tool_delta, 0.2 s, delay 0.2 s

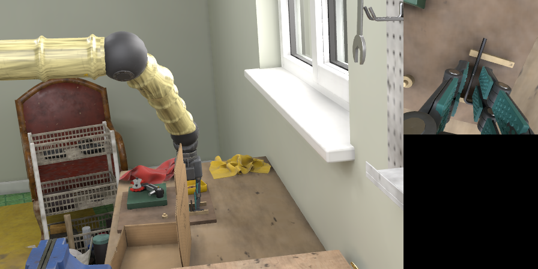R -90 682 1798, 0 100 0, 100 0 8, 19. Base. Camera 720, -2 25 97, 100 9 0

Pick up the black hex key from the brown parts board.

R500500503501499500481 B500500500
